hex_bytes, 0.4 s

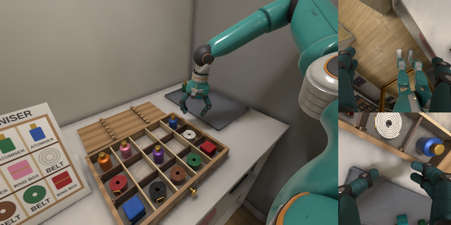R 98 382 539, -7 100 2, -94 -7 33, 55, tips 0 -37 145, 12 35 146, -12 36 146. L -170 261 -156, -1 100 0, 7 0 100, 126, tips 0 75 145, 12 -74 147, -12 -74 147. Base. Camera 1323, -1 58 81, 100 2 0

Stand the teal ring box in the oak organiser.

35A8688018267FD7BE8E4800800800800800800800800800800800800800800800000800800800800800800800800800800800800
